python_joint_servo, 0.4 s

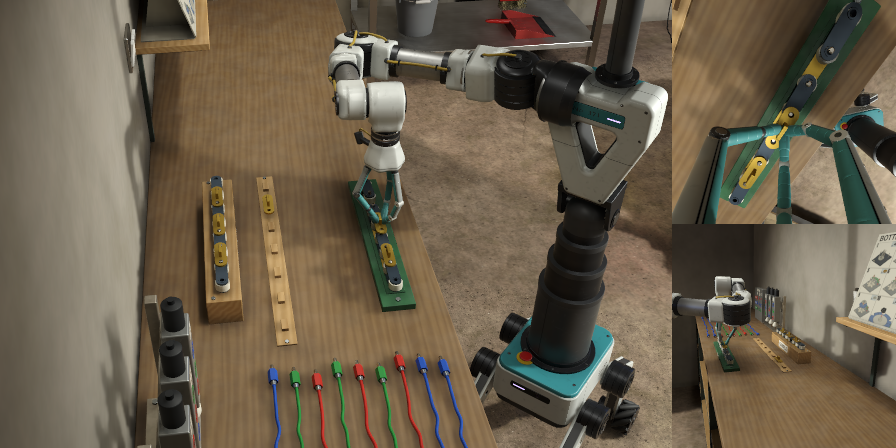R joints 83 79 -66 120 -87 101 84, 397 -327 67, 0 0 -100, -72 69 0, 1, tips 0 -11 198, 4 3 198, -4 3 198. Torso joints 274. Base. Camera 1627 476 1185, -63 -48 -61, -60 80 0
arm.servo_j([1.442, 1.384, -1.148, 2.097, -1.516, 1.760, 1.472])
arm.gripper.move(0.001)
arm.move_thumb(0.000, -0.011, 0.198)
arm.move_index(0.004, 0.003, 0.198)
arm.move_middle(-0.004, 0.003, 0.198)
torso.move(0.274)
base.move(0.000, 0.000, 0.000)

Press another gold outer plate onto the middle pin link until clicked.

arm.servo_j([1.427, 1.387, -1.156, 2.100, -1.529, 1.741, 1.468])
arm.gripper.move(0.009)
arm.move_thumb(0.000, 0.003, 0.193)
arm.move_index(-0.013, -0.007, 0.189)
arm.move_middle(0.012, -0.010, 0.189)
